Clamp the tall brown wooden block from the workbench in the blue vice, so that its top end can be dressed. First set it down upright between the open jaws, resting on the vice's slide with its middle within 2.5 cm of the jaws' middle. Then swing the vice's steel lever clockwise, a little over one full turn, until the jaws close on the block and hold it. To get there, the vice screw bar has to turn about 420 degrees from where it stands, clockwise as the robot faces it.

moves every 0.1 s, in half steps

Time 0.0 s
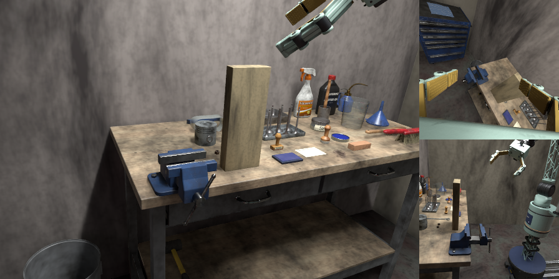C521 R543508436434564540525469592176e676389341

hold
R499504504500502500500
R498510513497506501500
R498522528494512501500
R499536545492520502500
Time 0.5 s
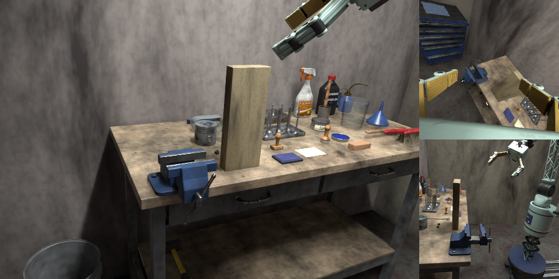C521 R543511440436565542530472591176e674390342

R498548557489528502500
R499556567487532501500
R500558569487534501500
R500556572487534501500
R498556571487536501500
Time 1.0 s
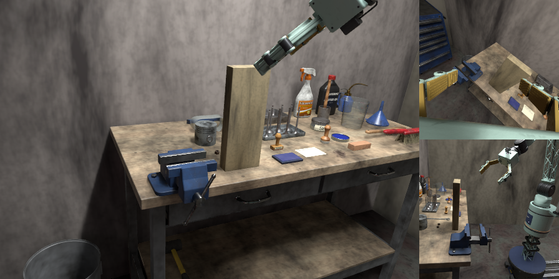C521 R543526457448569549555484582176e660393355

R498556571487536498500
R497554570487534498500
R498556571487536498500
R499556574487536498500
R498554568487534498500
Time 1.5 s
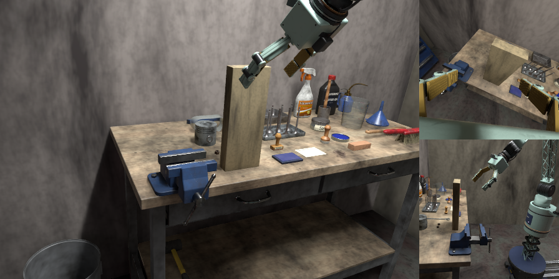C521 R542539473462576553576492565176e643400369

R499552567487534501500
R499550567487532501500
R498542557490526501500
R500530543493520500500
R499518526497514501500
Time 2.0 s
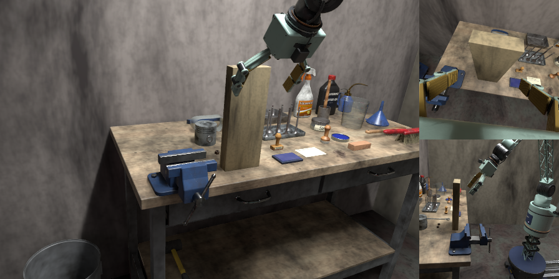C521 R542552489476583551590499543176e631408383

R500508514499508502500
R498502506
hold
hold
R499504504
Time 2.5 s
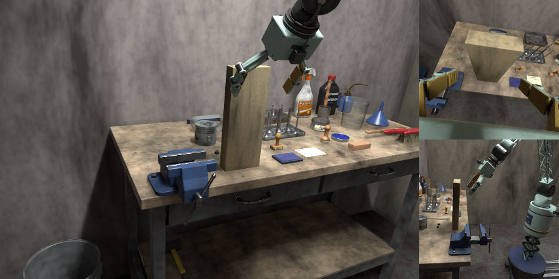C521 R542553490476582552591500541176e630409384

R496510509
R491528525
R486542536
R482558548
R479562553
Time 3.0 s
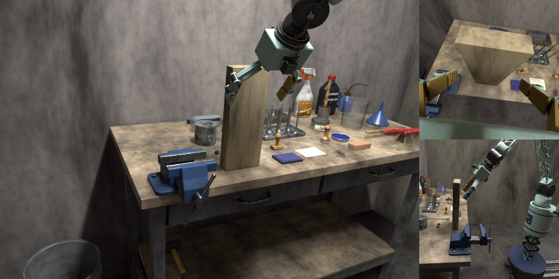C521 R539563498477583551591500541176e624415391

R480558552
R479554546
R484540535
R488530528502500501460
R495516518502500501460
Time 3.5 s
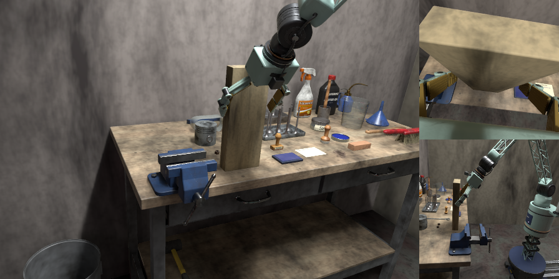C521 R535574507477583551591500541176e616424402

R498506511502500501460
R498502503502500501460
R499502502502500501460
R502502501501500498460
R502502501501500498490
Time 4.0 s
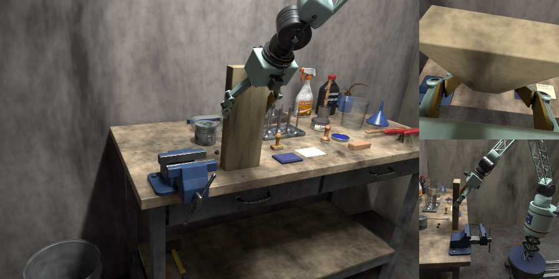C521 R534575508476582551591500541139e616425403

R502502501501500498490
R503502502501500498490
hold
hold
R502502501
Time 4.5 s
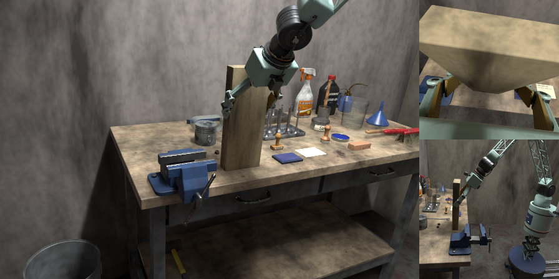C521 R534575508476582552591500541139e616425403

hold
hold
R502496501
R502486501
R502466501
R500438500
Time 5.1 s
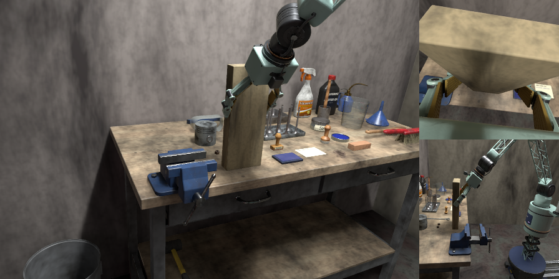C521 R535572509478583551591499541139e616425403

R496406495
R496380492
R492374487
R486378486
R483394482
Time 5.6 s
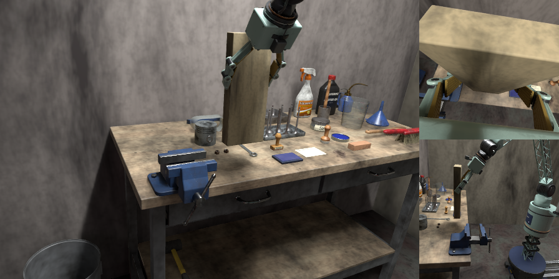C521 R533549506478584550591499541139e624416394

R482408481
R483428479
R487448484
R494470491
R498480496
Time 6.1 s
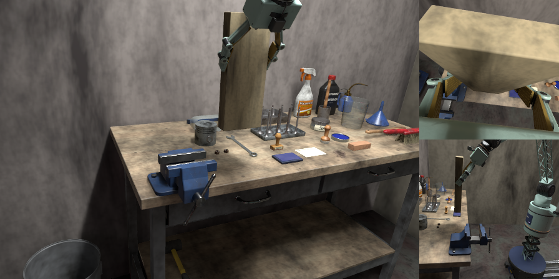C521 R529535502477582552591499541139e626412387

hold
hold
hold
R499490497
hold
hold
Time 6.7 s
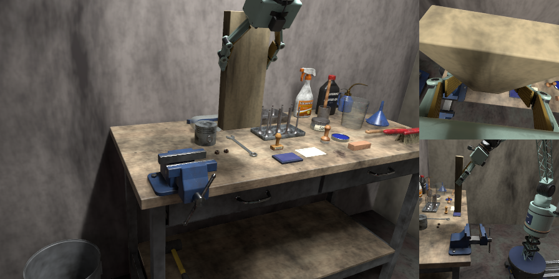C521 R529534502477583552591500541139e627412387

R502490497
hold
hold
hold
hold
R496490492
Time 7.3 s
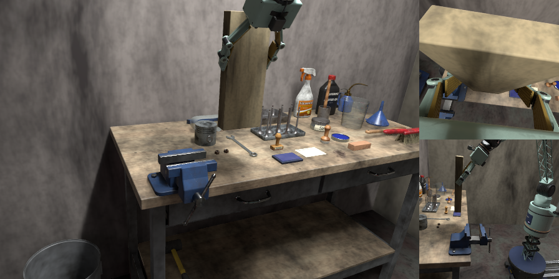C521 R529534502477582552591500541139e627412387

R489490483
R476490465
R459490446
R443490426
R434492415
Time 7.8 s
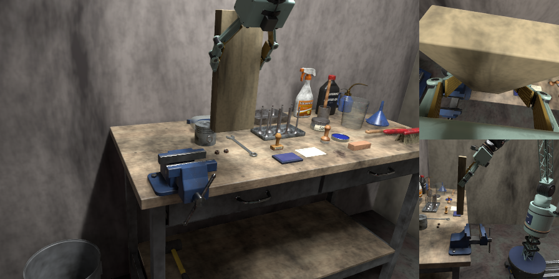C521 R521534492477582552591499541139e623412383

R430492410499498502500
R427492411
R429492412
R431494413
R439498421
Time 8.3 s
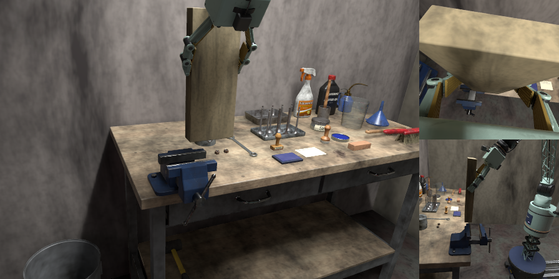C521 R502534470478583552591499541139e614413373

R447504431
R457508445498496503500
R466512453
R474512463499498502500
R479512470
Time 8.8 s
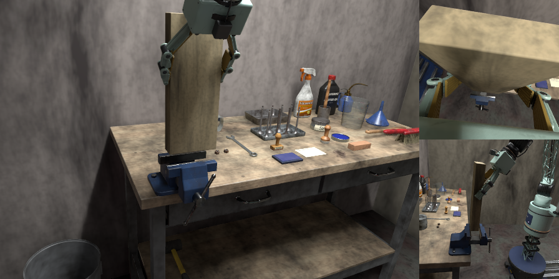C521 R491538457476582551591501542139e607415369

R487508479
R495500489
R499494494
hold
hold
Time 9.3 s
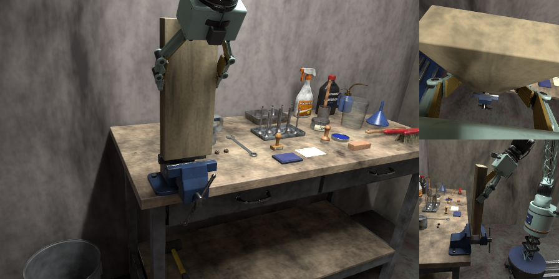C521 R489541454476583551591501542139e605417368

hold
R502490497
hold
R504490498
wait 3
R502498497
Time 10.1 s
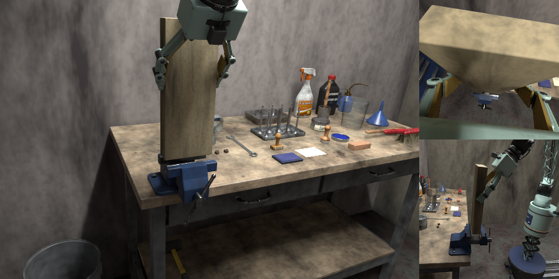C521 R489541454476583551591500542139e606416368

R501504496
R501514496
R502522497
R502534497
R501542498
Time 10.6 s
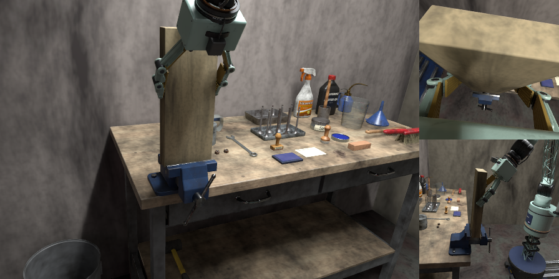C521 R489547454475582551591501542139e603418369

R502546497
R502544497
R504534498
R504518498
R503506495
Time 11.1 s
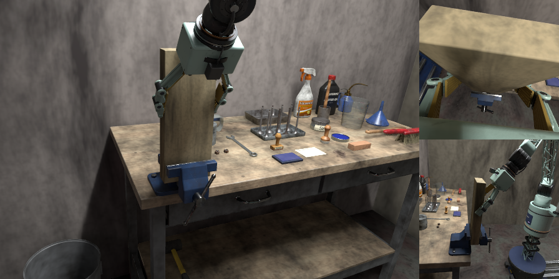C521 R489559454475582551591501542139e599422371

R502500497
hold
hold
R500508500500500500537
hold
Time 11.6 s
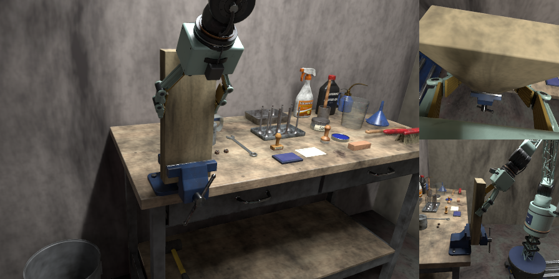C521 R489559454476582551591500542139e598422371

hold
hold
hold
hold
hold
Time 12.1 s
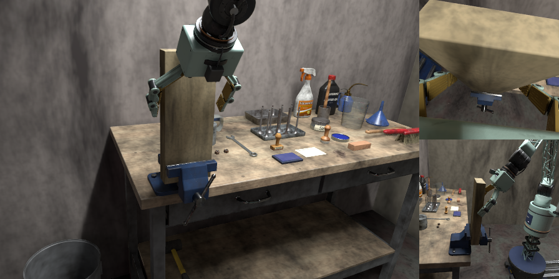C521 R489560454476582551591500542176e598422371

hold
hold
hold
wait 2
R500502500
hold
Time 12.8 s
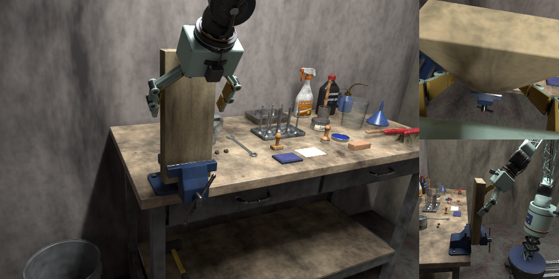C521 R489560454476582551591500542176e598422371

hold
hold
R503502495
R508506484
R518510462
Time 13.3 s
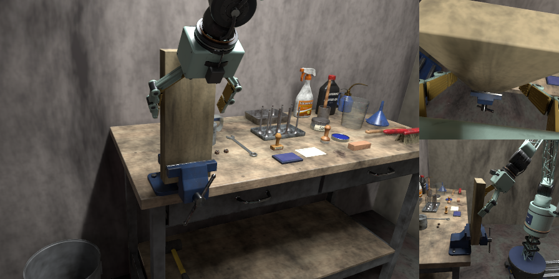C521 R490561453476582551591501542176e598422371

R527518441500500500460
R535526422507500500460
R538534415514498500460
R533536426520494499460
R525534447524494497460
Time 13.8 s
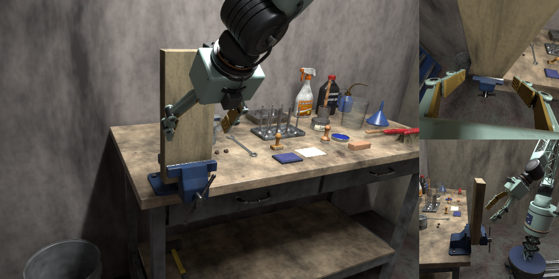C521 R498567434473577558590498544135e599418360

R518534462527494496460
R514534461531492497460
R515534462534492499460
R513536463536490500460
R513538463539490499460
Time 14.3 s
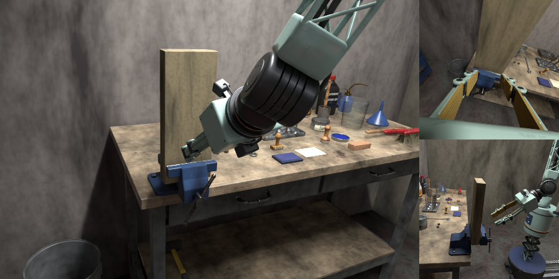C521 R502576424469559575586484549064e588425350

R513538466539492499460
R511542469540492501460
R511546476540494501465
R506554484539494502500
R499558497537496503500
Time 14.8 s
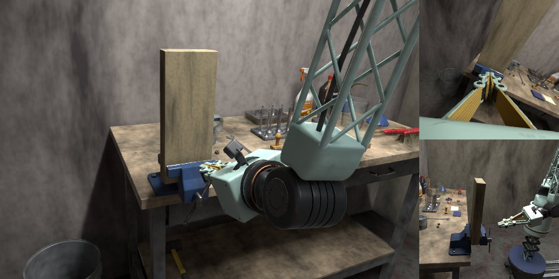C521 R505587417461532587582469548000e565446341

R496562509533496505500
R493558517527498506500
R493548522521500504500
R494534520514500504500
R497518515508500503500
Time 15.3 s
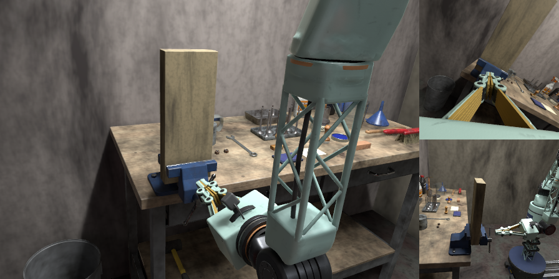C521 R503600420459512590582463543000e547472343

R500508507
hold
hold
R495500511
R490500522
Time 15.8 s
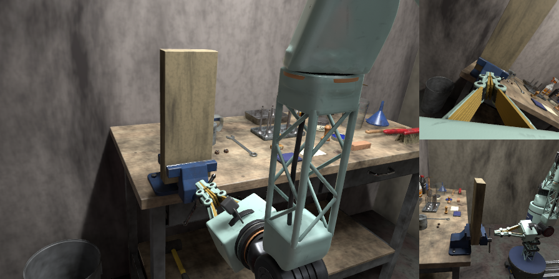C521 R503601422458510590583463542000e546475345

R488500533
R491498532
R509500530
R528502526
R547514524
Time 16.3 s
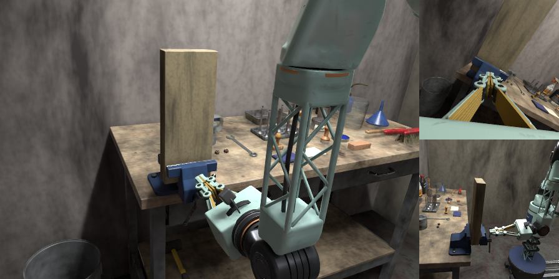C521 R503601429458510590583463543000e547474352

R556530528
R556550528
R542564520
R524576511
R503580502
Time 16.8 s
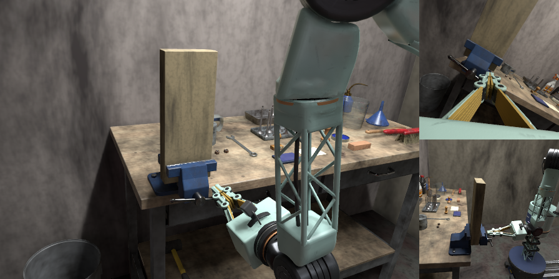C521 R514613435457510590582463543000e542487360

R479576491
R463568483
R447550475
R435532471
R426510470
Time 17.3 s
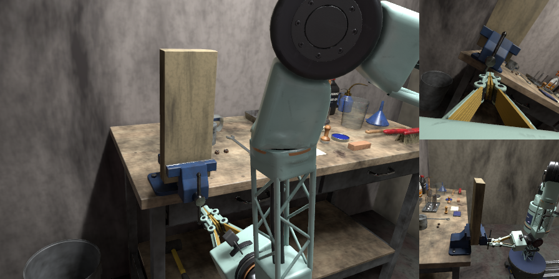C521 R505627431459509591583463541000e535502355

R424490466
R433462470
R444442475
R464428486
R481418492
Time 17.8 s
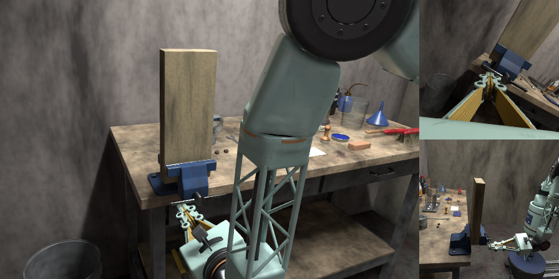C521 R490619425460511591583463541000e538492346

R503418502
R524426514
R545440523
R558458529
R567480537
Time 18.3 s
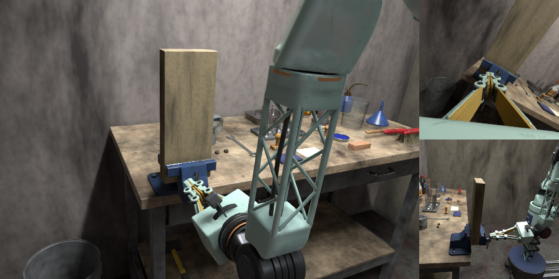C521 R495603426457512590582463544000e546475350

R574498537
R570524535
R561544531
R544564524
R526576515
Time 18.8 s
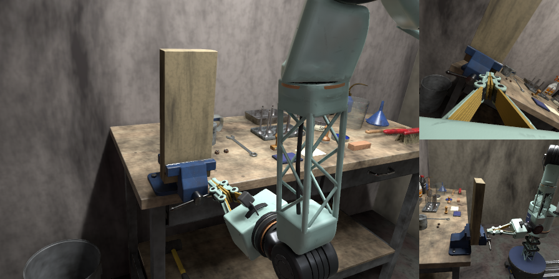C521 R512608435456510589582463545000e545481361

R507584504
R487580494
R467570485
R454556479
R449536476
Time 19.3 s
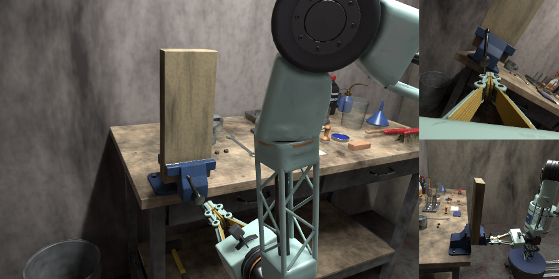C521 R508625434459508591583463541000e536500358

R449522478
R451508480
R457498481
R470494487
R478492490
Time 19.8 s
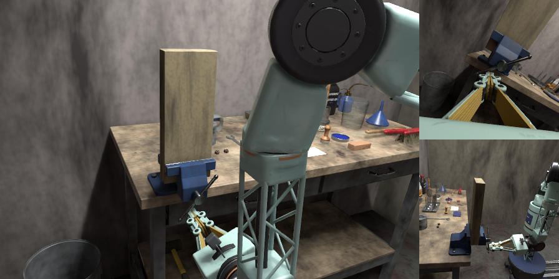C521 R497628429460510591583463541000e535501352

R483492493
R483492493
R487494494
hold
hold
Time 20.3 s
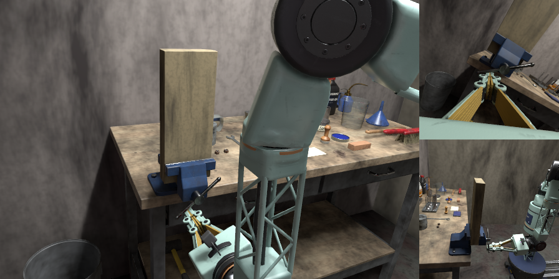C521 R495627428460511591583463541000e536500351

R498500499
R505502496500498500540
R516502479500498500540
R525500459502498501540
R527494446502500501540
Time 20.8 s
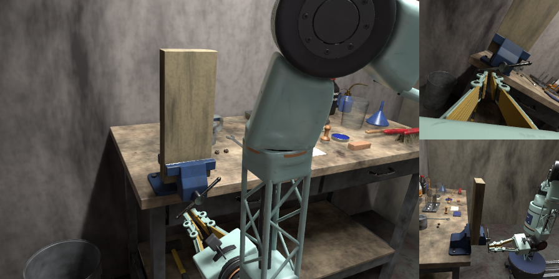C521 R498627424458511590582463543018e535499348

R526488447500502500540
R526482447500502500540
R525482447500502500540
R525482445503502499540
R524482446503502499540
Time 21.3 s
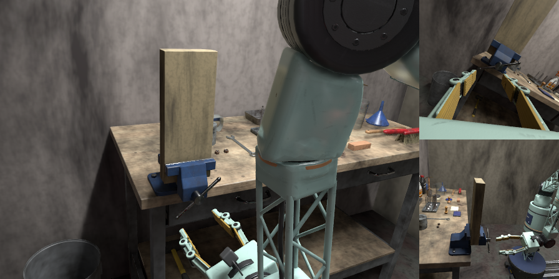C521 R504623410458511590582463543090e536495334

R522484452500502500540
R519486460500502500540
R515490474500502500540
R506496484502502501540
R502498497502502501529
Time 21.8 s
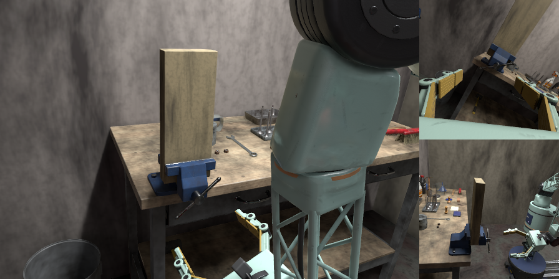C521 R509620401458511590582463543161e537493325

R500500500
hold
hold
hold
hold
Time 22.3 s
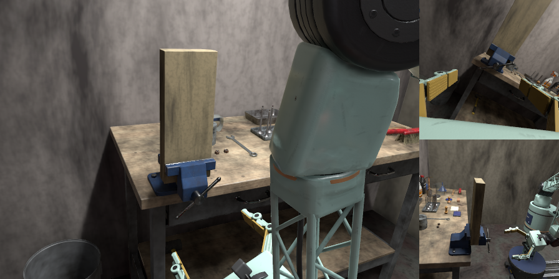C521 R509620401459510590583463542176e537493325

hold
hold
hold
hold
hold
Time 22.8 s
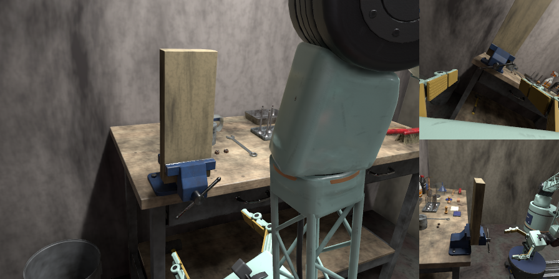C521 R509620401459510590583463542176e537493325

done
